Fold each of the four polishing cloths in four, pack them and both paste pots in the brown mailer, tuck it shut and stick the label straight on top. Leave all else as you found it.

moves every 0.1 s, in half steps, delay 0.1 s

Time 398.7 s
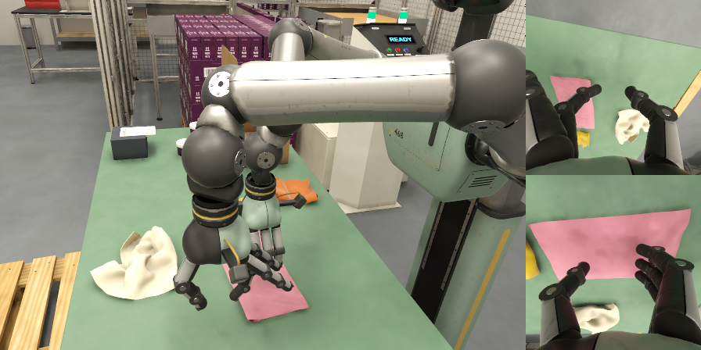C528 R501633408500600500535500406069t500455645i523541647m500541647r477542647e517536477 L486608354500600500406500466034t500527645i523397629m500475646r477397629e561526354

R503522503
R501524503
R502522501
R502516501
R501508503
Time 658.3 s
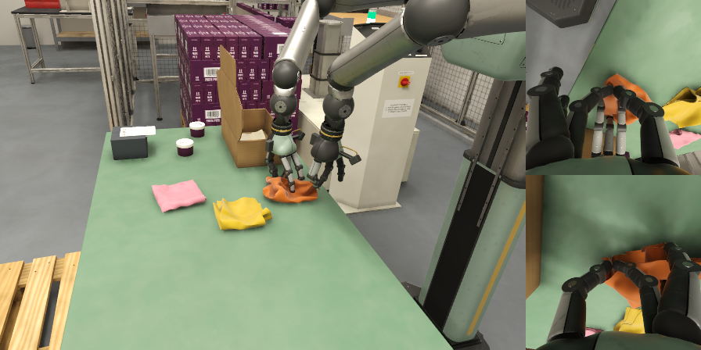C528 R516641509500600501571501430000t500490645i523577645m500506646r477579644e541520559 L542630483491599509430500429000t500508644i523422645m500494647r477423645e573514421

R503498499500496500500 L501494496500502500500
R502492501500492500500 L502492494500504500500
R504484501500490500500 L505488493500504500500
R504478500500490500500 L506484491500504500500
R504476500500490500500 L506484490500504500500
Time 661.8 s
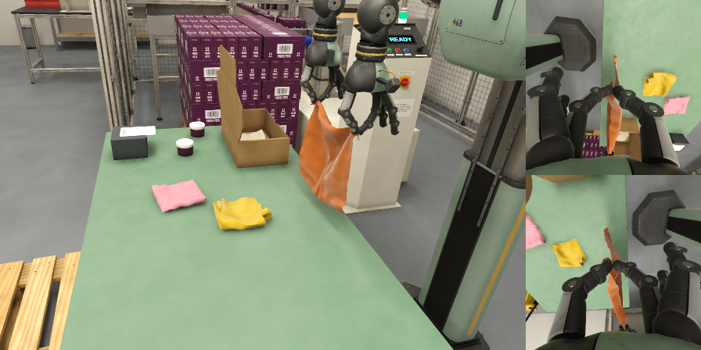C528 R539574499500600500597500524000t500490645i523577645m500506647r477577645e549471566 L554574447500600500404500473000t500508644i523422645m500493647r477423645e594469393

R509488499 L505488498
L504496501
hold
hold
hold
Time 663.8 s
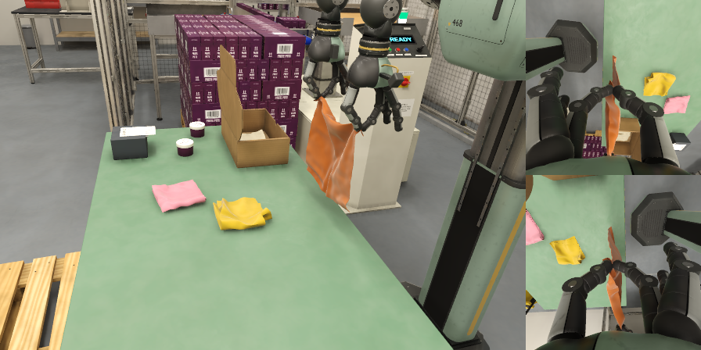C528 R540572499500600500597500526000t500490645i523577645m500506647r477577645e549469566 L555572446500600500403500474000t500508644i523422645m500493647r477423645e596467393

hold
hold
hold
hold
hold
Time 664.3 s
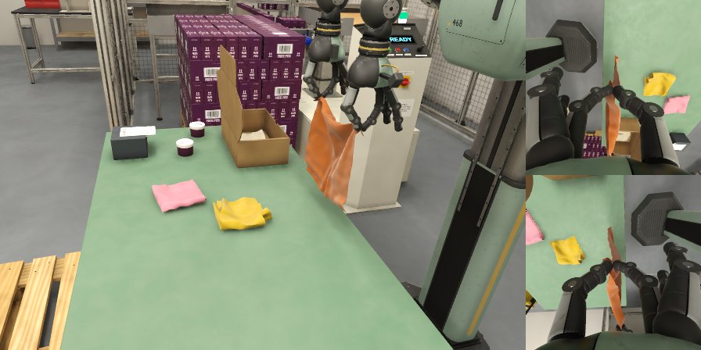C528 R540572499500600500597500526000t500490645i523577645m500506647r477577645e549469566 L555572446500600500403500474000t500508644i523422645m500493647r477423645e596467393

hold
hold
hold
hold
hold
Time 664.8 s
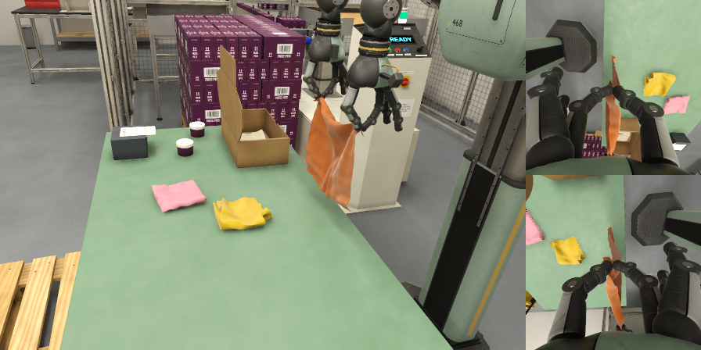C528 R540572499500600500597500526000t500490645i523577645m500506647r477577645e549469566 L555572446500600500403500474000t500508644i523422645m500493647r477423645e596467393

hold
hold
hold
hold
hold
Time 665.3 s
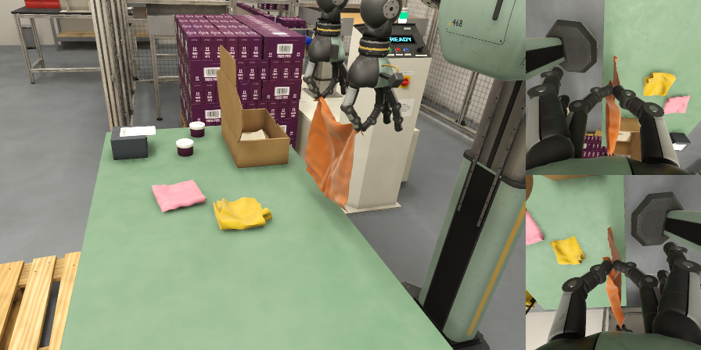C528 R540572499500600500597500526000t500490645i523577645m500506647r477577645e549469566 L555572446500600500403500474000t500508644i523422645m500493647r477423645e596467393

hold
hold
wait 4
R506502502 L506502502
R509508504 L509506504
R514514503 L514512503
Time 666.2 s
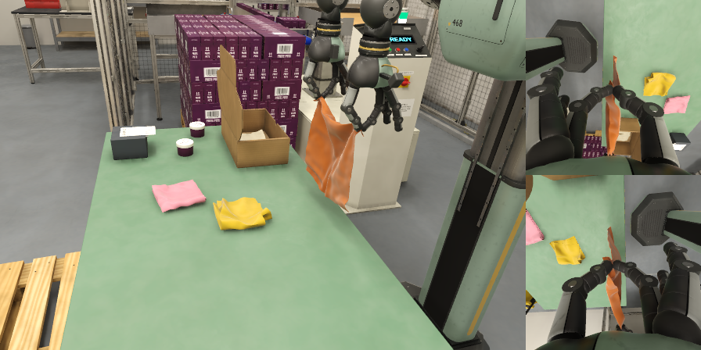C528 R541572499500600500597500526000t500490645i523577645m500506647r477577645e549469566 L555572446500600500403500474000t500508644i523422645m500493647r477423645e596467393

R517518505 L516518502
R515518506 L516520502
R511518504 L514520503
R509520504 L507518503
R507520503 L507520503
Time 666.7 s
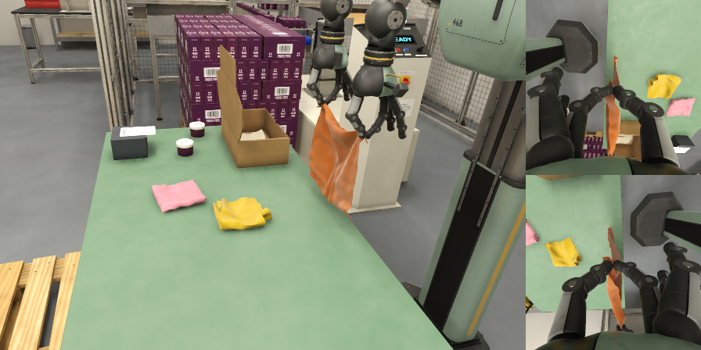C528 R544577500500600500597500526000t500490645i523577645m500506647r477577645e548472566 L558577447500600500403500474000t500508644i523422645m500493647r477423645e594470392

R508520501e495508491 L506520500
R506518500 L504518500
R500516500 L500514500
R492512499 L494514498
R483510495 L483510495
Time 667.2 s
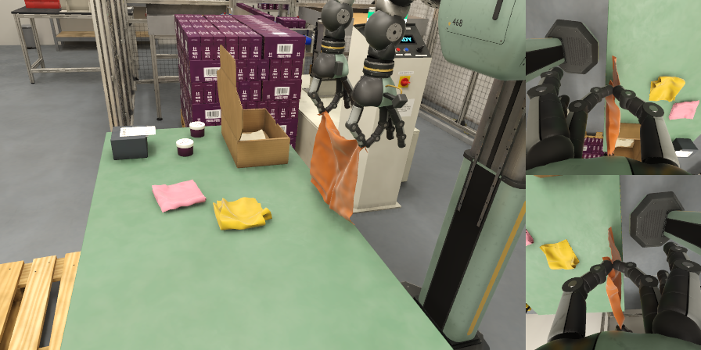C528 R544583501500600500597500526000t500490645i523577645m500506647r477577645e547475565 L559583447500600500403500474000t500508644i523422645m500493647r477423645e592473392

R475510492 L474510494
R471512493 L471510493
R469512492 L471512493499500502500
R469514492499500502500 L469514492
R467516491 L467516491e488508513
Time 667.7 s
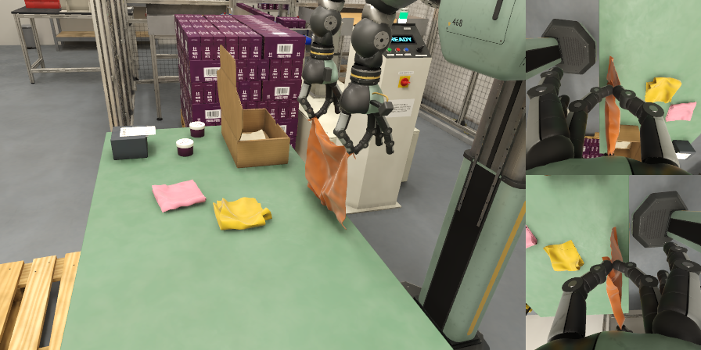C528 R537586499500600500597500526000t500490645i523577645m500506647r477577645e545478562 L552586445500600500403500474000t500508644i523422645m500493647r477423645e590476394

R465520490499500504500 L466520488500500504500
R463522490 L463522490t500476485
R461526489500500504500 L463526490499500504500
R461530489e493518474 L461530489499500504500
R463534490499500504500e493522475 L463534490499500504500
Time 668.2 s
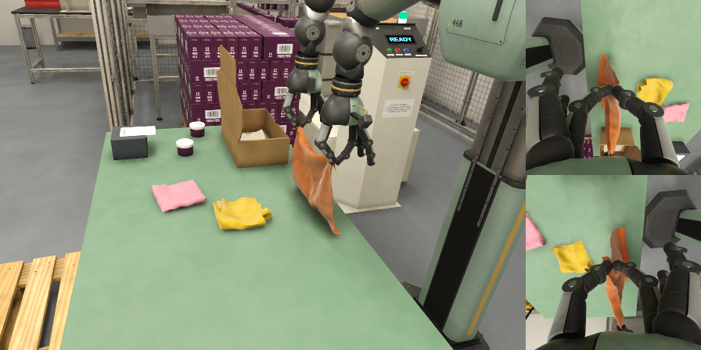C528 R525593495498600500597502526000t500490645i523577645m500506647r477577645e543483556 L540593442497600499403497474000t500507643i523422645m500493648r477423645e586481397

R467536491498500506500e493526480 L465536490498500506500
R471538493498500506500 L469538492498500506500e484542509
R473540493498500506500 L473540493500500506500e487550501
R477538493497500507500 L477540493500500506500e488544502
R481540494 L481540493498500506500
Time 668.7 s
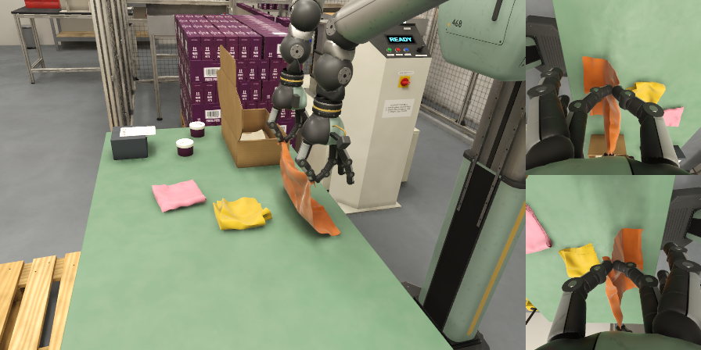C528 R516603493494600498596506526000t500490645i523577645m500506647r477577645e542489552 L531603439494600498404494474000t500507643i523422645m500493648r477423645e582489399

R486532497500500506500 L486532497498500506500
R492524499 L492522499
R498512499 L498510499
L502502501499500502500
hold
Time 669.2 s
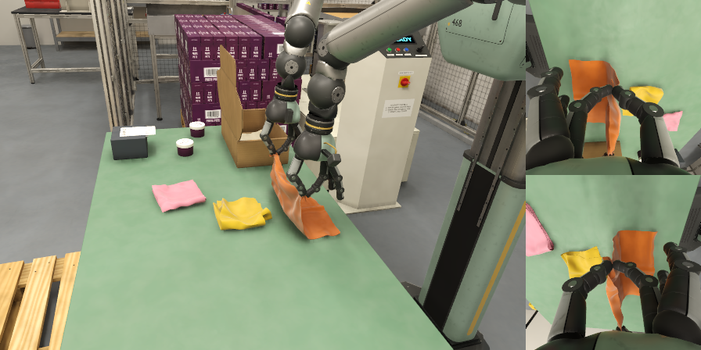C528 R512611492490600498596510526000t500490645i523577645m500506647r477577645e541495549 L527611438491600497404490474000t500507643i523422645m500493648r477423645e580495400

hold
hold
hold
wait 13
R502502501499500502500 L504502501499500502500
R504508501498500506500e498516506 L506508502500500504500
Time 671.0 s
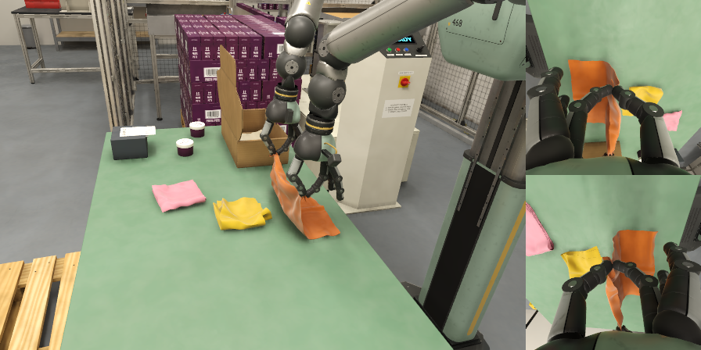C528 R512611492490599498596510526000t500490645i523577645m500506647r477577645e541495550 L527611438490599497404489474000t500507643i523422645m500493648r477423645e580495400

R509516504497500507500e497526514 L512516503500500506500
R513520505497500507500e495534517 L516522504497500507500e504524489
R517524507497500507500e497538518 L521526506497500507500e504538484
R520528508499500508500e498540516 L525530508499500508500e508544480
R532534511500500506500 L532534511500500506500e507548481
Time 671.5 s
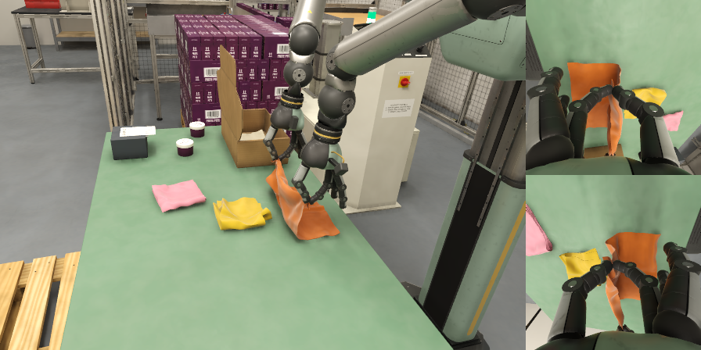C528 R515616493484599495595517526000t500490645i523577645m500506647r477577645e540501554 L530617439484599495405483474000t500507643i523422645m500493648r477423645e581500397

R542540513499500504500 L540538512498500506500e506546490
R540540512 L541538510e502532494
R536540512 L537538510500500500500
R529538509501502498500 L530540510501502496500
R525536508502502494500 L525538508502500494500
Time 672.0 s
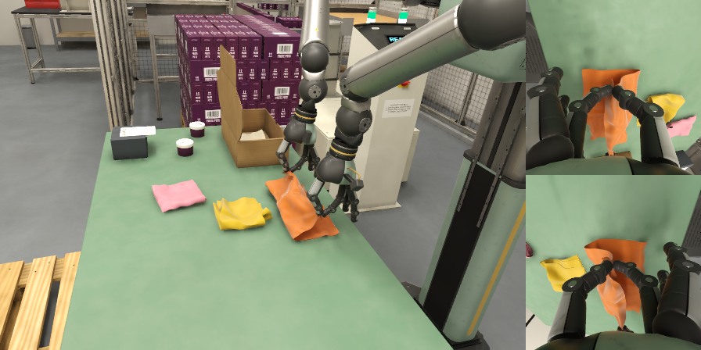C528 R525629496482598495595519526000t500490645i523577645m500506647r477577645e540511557 L540629442482598495405481475000t500507643i523422645m500493648r477423645e583512395

R519532506502500494500 L520534504500500494500
R516528504500498494500 L514526503500500494500
R511522504500500494500 L512522503503500493500
R509520504503500493500 L509518504503500493500
R506512500502500494500 L507512503
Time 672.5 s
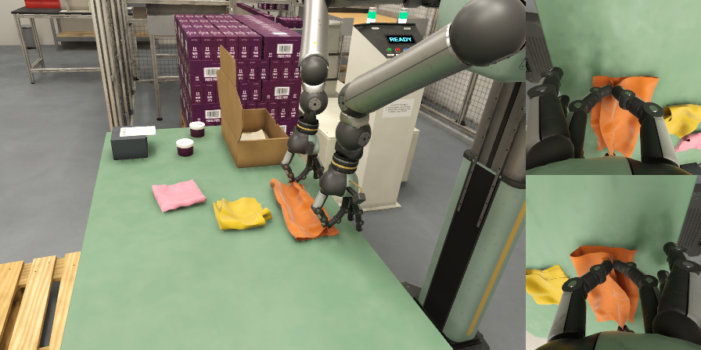C528 R528636497488599496596513526000t500490645i523577645m500506647r477577645e541515556 L544636443488599496404487474000t500507643i523422645m500493648r477423645e583517396

R504506500 L504506501501500496500
R504502501501500498500e502510505
L502500501
hold
hold
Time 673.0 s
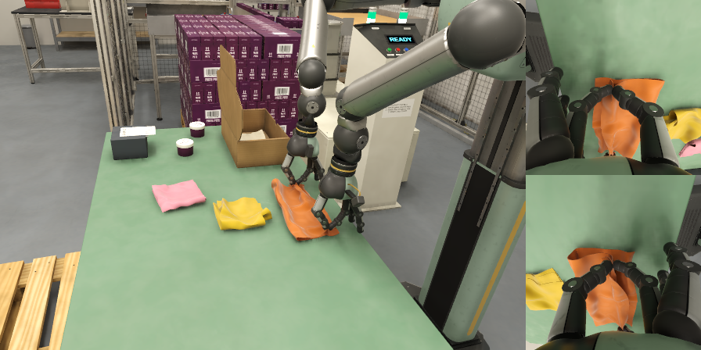C528 R529637497490599498596510526000t500490645i523577645m500506647r477577645e541518555 L544638443490599497404490474000t500507643i523422645m500493648r477423645e582518397

hold
hold
hold
L500496500
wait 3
R504498501 L504500500
R507498503 L508500501
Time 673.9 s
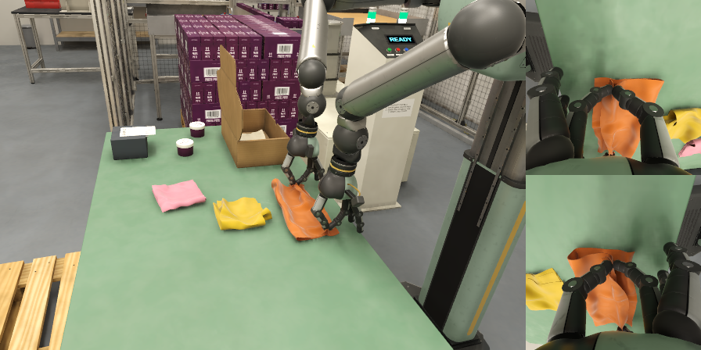C528 R529637497490599498596510526000t500490645i523577645m500506647r477577645e541518555 L544637443490599497404490474000t500507643i523422645m500493648r477423645e582518397

R507498503 L509498504
R508498501 L509498504
hold
hold
hold
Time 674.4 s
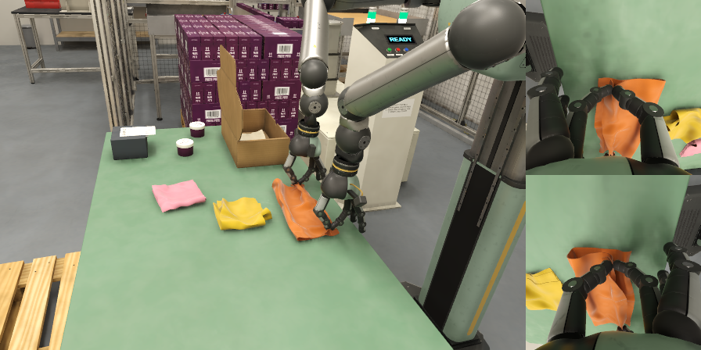C528 R530637497490599498596510526000t500490645i523577645m500506647r477577645e541518555 L545638443490599497404490474000t500507643i523422645m500493648r477423645e583518396

R504498501t500525485i500503499m500465475r500503499 L504498501t500480488i500498499m500537474r500497499
Rt500511493i500511494m500482489r500511494 Lt500493495i500488493m500520487r500489494
R506500502t500495499i500518490m500505498r500520488 L506498502t500509500i500486492m500497497r500482490
R509502504t500489500i500516490m500513500 L508500501t500514502i500479486m500488499r500484490
R514502503t500487501i500513491m500515501r500512492 L512502503t500516503m500486500r500487491
R516502504500500496500t500490501i500510492m500512502r500508494 L516502504500500496500i500490492r500490492
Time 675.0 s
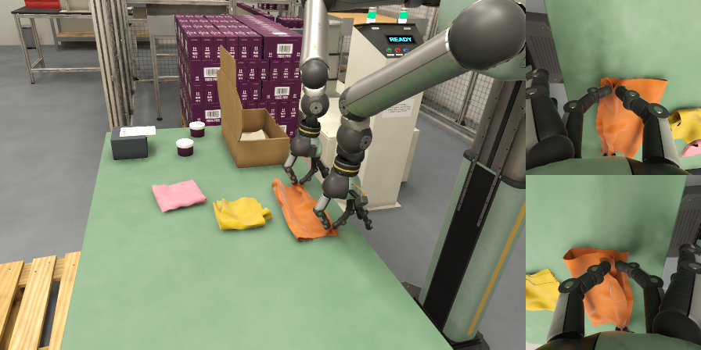C528 R531638498490599498596510526011t500485644i523594636m500513646r477596635e541518556 L546638444490599497404490474010t500515644i523405635m500487646r477406636e583518396

R519502506501500492500t500496500m500504500r500506495 L522502504500500494500t500505501i500495496m500495501
R523502507503500493500t500499500 L525502508503500493500t500501500m500499500
R527502507503500493500i500501499m500499500 L527502507504500491500m500501500
R530502506501500492500 L527502507501500492500
R531500508501500492500 L529500507500500494500
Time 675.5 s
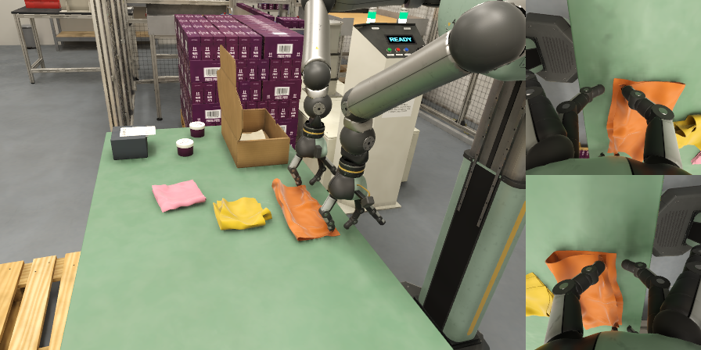C528 R538639499498600499596503526024t500478645i523602629m500520646r477603629e541519557 L553639445498600499404497474024t500522645i523397629m500480647r477398629e583519396

R529496509 L529496509502500494500
R527488509501500498500 L527488507
R523480507 L526482506
R516470504500506500500 L516476502
R512458503500512500500 L510472502e499480497
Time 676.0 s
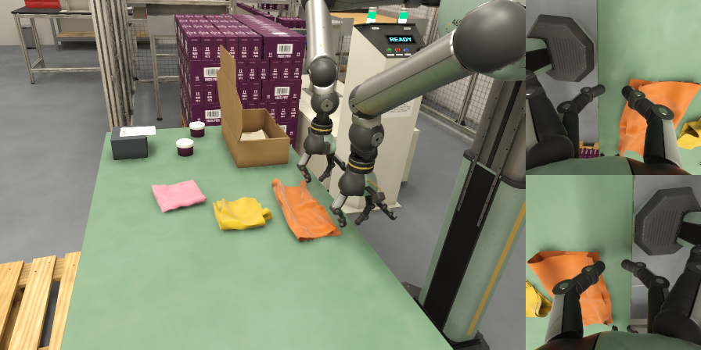C528 R544636501500600500597500526024t500478645i523602629m500520647r477603629e541518559 L559636447500600500403500474024t500522645i523397629m500480647r477398629e584519394

R509444499500520500500 L509460499e500470494
R507436499501528498500 L509450495e506466485
R503444493501532498500 L509446488e510466480
R498458488500534500500 L507446483e509464482
R494468483500536500500e498486488 L505450476
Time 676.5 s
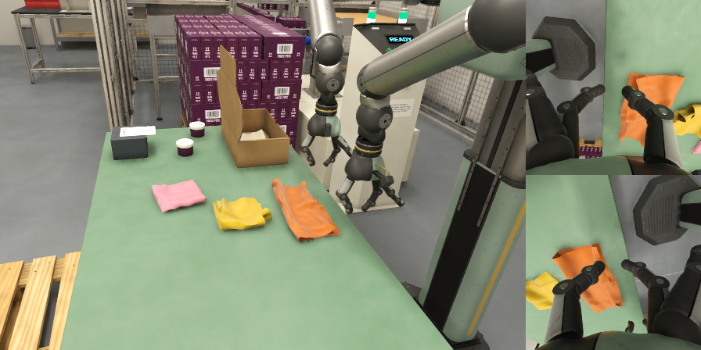C528 R545621500500600500600500499024t500478645i523602629m500520647r477603629e541511562 L561623445500600500403500474024t500522645i523397629m500480647r477398629e586508390

R489472478500536500500 L504454469
R487474473500536500500 L502458464
R490480472501534498500 L504466458
R487480469501534498500 L501466455
R487484469500534500500 L501468455
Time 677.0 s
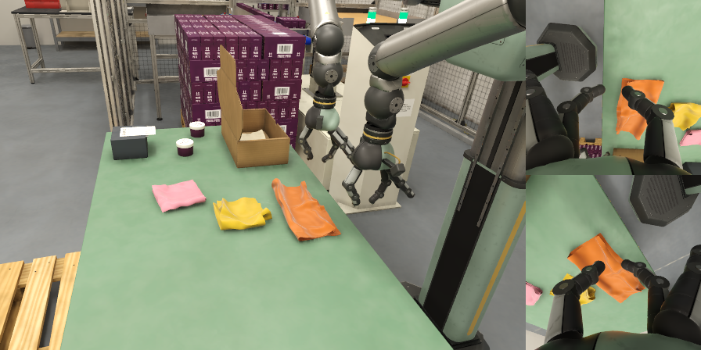C528 R542615494500600500595500469024t500478645i523602629m500520647r477603629e540509559 L562613436500600500403500474024t500522645i523397629m500480647r477398629e592502383

R486488471500536500500 L503468456
R487492473500536500500 L503468456
R489494474500534500500 L502468458
R489494474500534500500 L500466457
R489494474500536500500 L502464458
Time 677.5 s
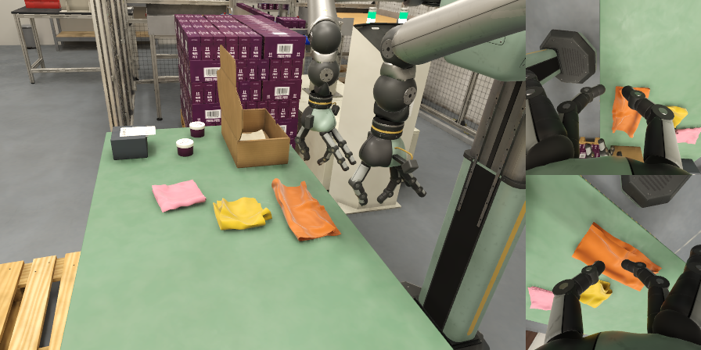C528 R538613485500600500580500439024t500478645i523602629m500520647r477603629e540510552 L561605423500600500403500474024t500522645i523397629m500480647r477398629e601496375

R489496474500534500500 L503464460
R490496472500534500500 L502462462
R489496474500534500500e503504467 L502462462
R489496474499534502500 L501462460
R489496474499534502500 L503464460
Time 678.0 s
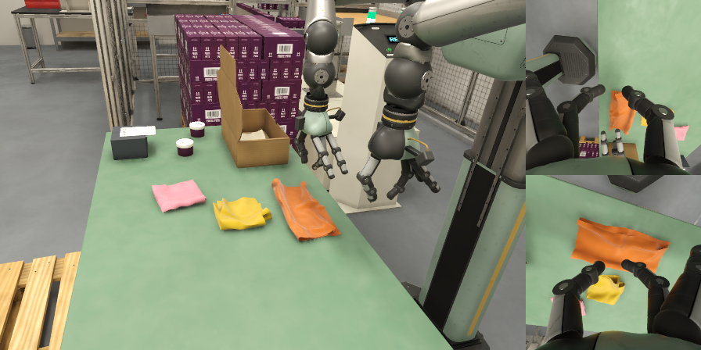C528 R534612478501600500556500417024t500478645i523602629m500520647r477603629e541512545 L562595412500600500403500474024t500522645i523397629m500480647r477398629e611491368

R490498472500536500500 L503464460
R490498472500534500500e506498464 L502464462
R492498477500526500500e504490469 L503470471e517486494
R493498484500520500500e505492476 L502478479e509486499
R496498494e504496489 L501488492
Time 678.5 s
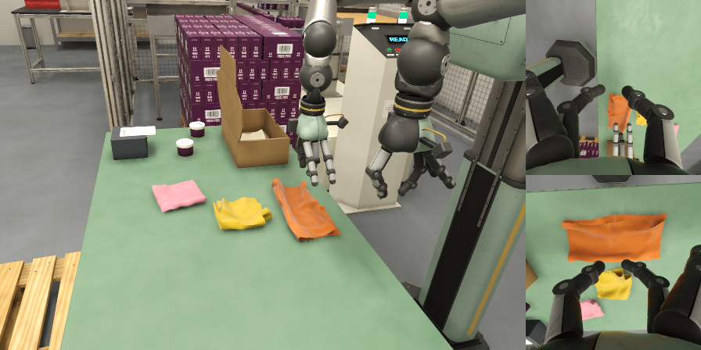C528 R531612470500600501529500404024t500478645i523602629m500520647r477603629e542512537 L562586401500600500403500474024t500522645i523397629m500480647r477398629e619487364

hold
hold
hold
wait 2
R503498503
R502500505
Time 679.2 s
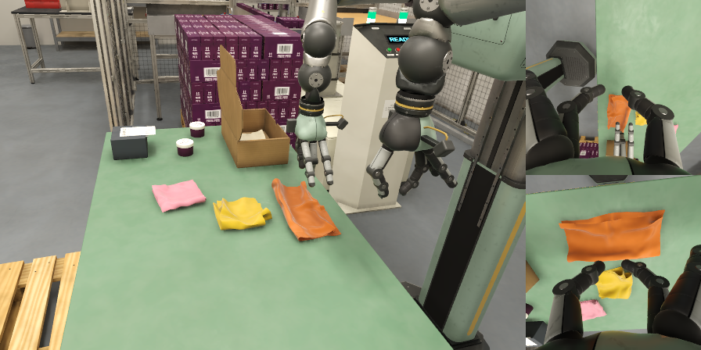C528 R530612469500600500527500404024t500478645i523602629m500520647r477603629e542512535 L562586400500600500403500474024t500522645i523397629m500480647r477398629e620486364

hold
hold
hold
Rt500498501i500499501m500503501r500498501
Rt500485505i500492506m500516504r500492507
Rt500469505i500482512m500535504r500482512
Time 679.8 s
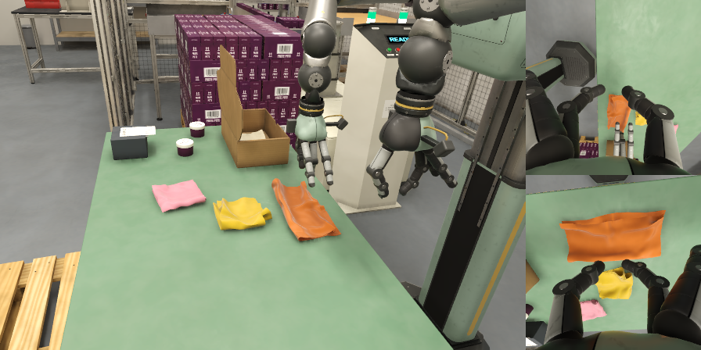C528 R530612470500600500527500404031t500475646i523601631m500524648r477600631e542512535 L562586400500600500403500474024t500522645i523397629m500480647r477398629e620486364

Rt500455501i500476515m500541501r500476515
Rt500458496i500479512m500539496r500478512
hold
hold
Rt500493497r500498501
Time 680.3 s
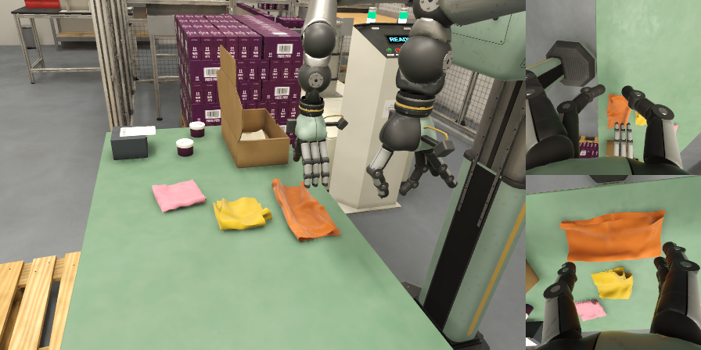C528 R530612470500600500527500404125t500429647i523576646m500571648r477575646e542512535 L562586400500600500403500474024t500522645i523397629m500480647r477398629e620486364

Ri500499500
R503500503t500501499i500496500m500497500r500496500
R503506503t500505500i500493500m500494500r500493500
R503514503t500509500i500491500m500491500r500490500
R504518501t500510500i500490500m500490500r500490500
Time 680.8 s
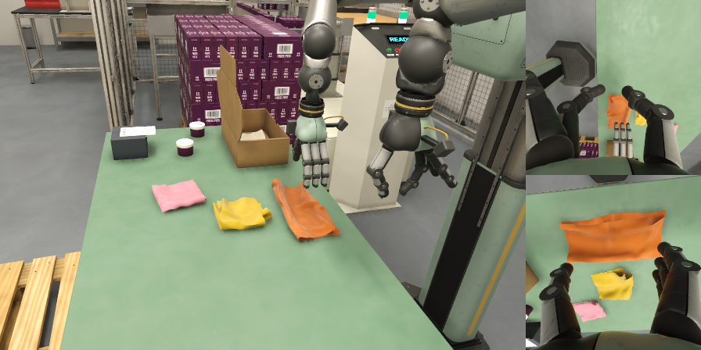C528 R530614470500600501527500404119t500431645i523567647m500567647r477567647e543513535 L562586400500600500403500474024t500522645i523397629m500480647r477398629e620486364

R504522501t500510500i500489500m500490500r500490500
R504524501t500508499i500489499m500490499r500490499
R504524501t500506499i500489499m500490499r500489499
R503524503t500506500i500490500m500490500r500489500
R505524504t500507500i500490500m500490500r500489500
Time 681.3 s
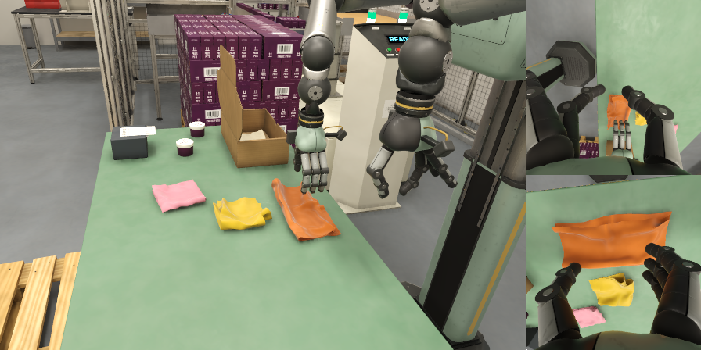C528 R531621469500600501527500404092t500442645i523551646m500551646r477551646e543517534 L562586400500600500403500474024t500522645i523397629m500480647r477398629e620486364

R503524503t500508500i500494500m500495500r500494500
R501524503t500509500i500495500m500495500r500495500
R503524503t500509500i500496500m500495500r500497500
R504524501t500501500i500498500m500498500
R502522501t500509500i500492500m500493500r500492500
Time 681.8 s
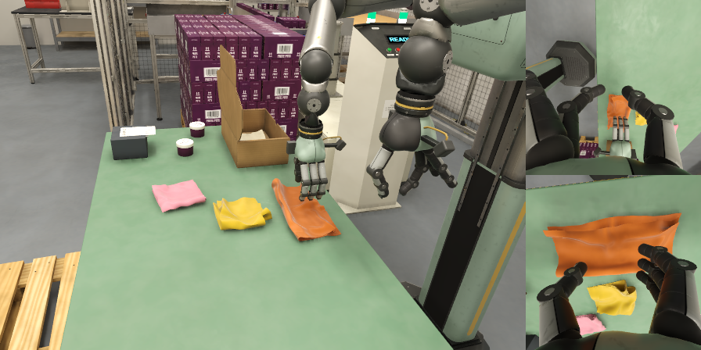C528 R531628470500600501527500404074t500452645i523543646m500543647r477543646e544522533 L562586400500600500403500474024t500522645i523397629m500480647r477398629e620486364

R501522503t500500499i500499500m500499500r500499500
R503524503t500503500
R503524503t500502500m500501500
R501524503
R501524503
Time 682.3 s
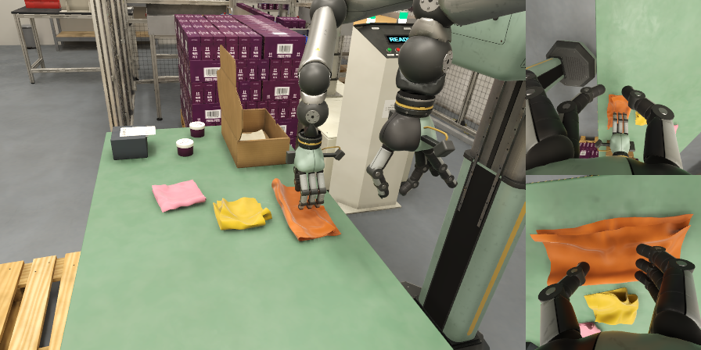C528 R531634470500600501527500404069t500455645i523541646m500541647r477541646e545525532 L562586400500600500403500474024t500522645i523397629m500480647r477398629e620486364

R503524503
R501520503
R501516503
R504510501
hold
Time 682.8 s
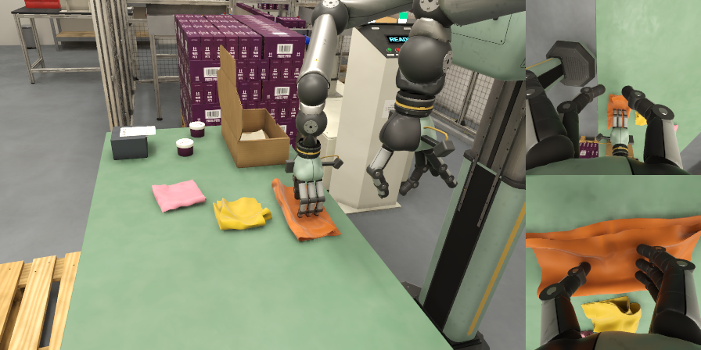C528 R531640469500600500527500404068t500456645i523541646m500541647r477541646e547530530 L562586400500600500403500474024t500522645i523397629m500480647r477398629e620486364

R501498503
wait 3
R501500503
R501504503
R503506503
R503504503
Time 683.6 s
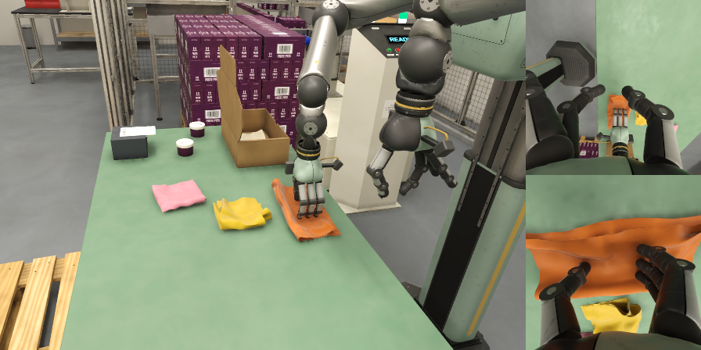C528 R531641469500600500527500404068t500456645i523541646m500541647r477541646e547530530 L562586400500600500403500474024t500522645i523397629m500480647r477398629e620486364

R503504503
R503504503
R503504503500502500500e502498494
hold
R501504503500500500500 L501498503
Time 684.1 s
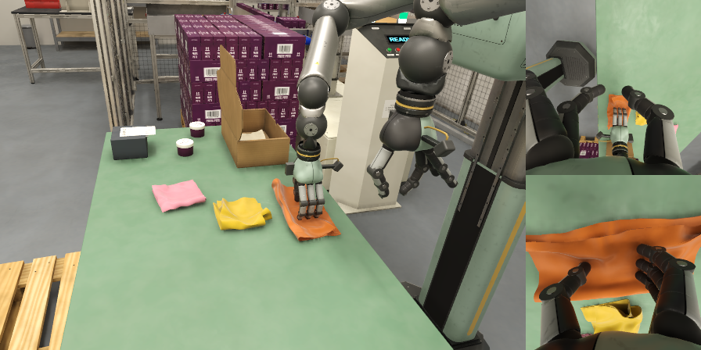C528 R531641470500600500526500403068t500456645i523541646m500541646r477542646e547530530 L562586401500600500403500474024t500522645i523397629m500480647r477398629e620486364

hold
Rt500502499i500498500m500498500r500498500
Rt500505500i500495500m500495500r500495500
hold
Rt500505500i500495500m500495500r500495500
Rt500505500i500495500m500495500r500495500
Rt500505500i500495500m500495500r500495500
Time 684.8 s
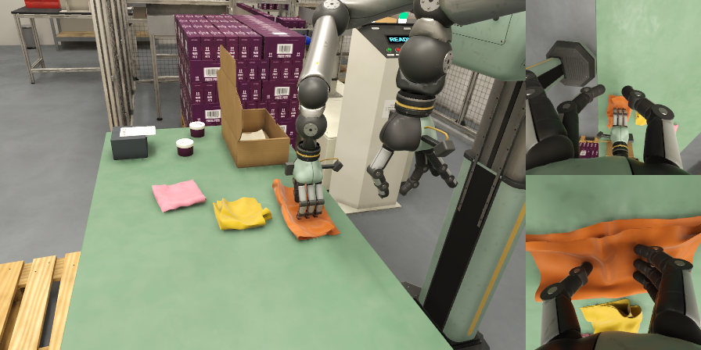C528 R531641469500600500526500403060t500459645i523537646m500537646r477537646e547530529 L562586401500600500403500474024t500522645i523397629m500480647r477398629e620486364

Rt500505500i500495500m500495500r500495500
Rt500505500i500495500m500495500r500495500
Rt500505500i500495500m500495500r500495500
Rt500505500i500495500m500495500
Rt500505500i500495500m500495500r500496500
